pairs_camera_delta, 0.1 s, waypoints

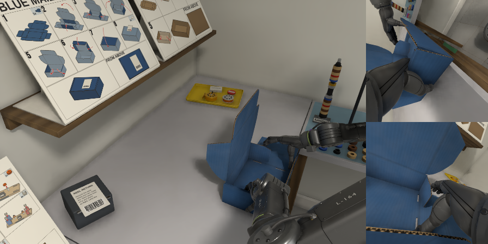R 336 127 1096, -37 80 47, -64 -59 49, 81, tips 13 -21 97, 19 100 98, 4 100 99, -10 101 95, -24 98 78. L 205 265 938, -41 71 58, -45 40 -80, 16, tips 12 -31 104, 17 -57 104, 3 -61 104, -10 -57 102, -23 -64 92. Base. Camera 1507, 0 -84 -54

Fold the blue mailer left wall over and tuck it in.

R: position x=-3 y=+1 z=-4 rotation rx=-0.3 ry=-1.2 rz=-0.9 grip=-1 thumb thumb_x=-1 thumb_y=-1 thumb_z=+0 index index_x=-1 index_y=-1 index_z=+1 middle middle_x=+0 middle_y=+0 middle_z=+0 ring ring_x=+0 ring_y=+0 ring_z=+0 little little_x=+0 little_y=+0 little_z=+0 | L: position x=-1 y=+5 z=+3 rotation rx=-0.1 ry=-0.3 rz=+0.5 grip=-13 thumb thumb_x=+1 thumb_y=-7 thumb_z=-3 index index_x=+0 index_y=+0 index_z=+0 middle middle_x=+0 middle_y=+0 middle_z=+0 ring ring_x=+0 ring_y=+0 ring_z=+0 little little_x=+0 little_y=-1 little_z=+0 | base forward=+0 left=+0 turn_left=+0.0
